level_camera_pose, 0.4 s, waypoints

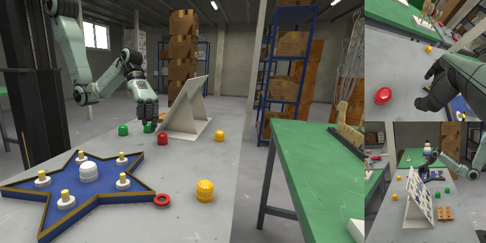R -118 220 704, 0 100 -1, 50 0 -86, 39, tips 20 16 149, 20 96 150, 8 53 89, -13 48 79. Base. Camera 330, 1 28 96, 100 -3 0
R470555426500600499550500414039t500500500i500500500m500500500r500500500 B500500500

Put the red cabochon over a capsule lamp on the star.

R481561445500600500579500439039t499500500i500499500m500500499r500500499
